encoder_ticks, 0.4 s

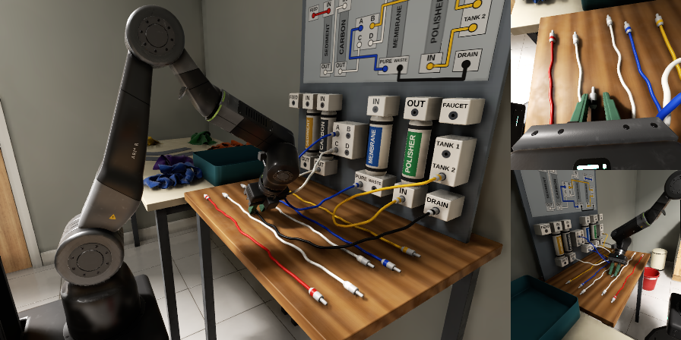R joints 5 29 92 44 67 -112, 488 57 816, 5 64 -76, 100 -7 0, 26. Torso joints 274. Base. Camera 93 -628 1171, 47 83 -29, 87 -50 -1
2109,2376,3098,2552,2814,770,26,274,0,0,2048

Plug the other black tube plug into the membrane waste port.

2109,2377,3096,2552,2814,770,0,273,0,0,2048
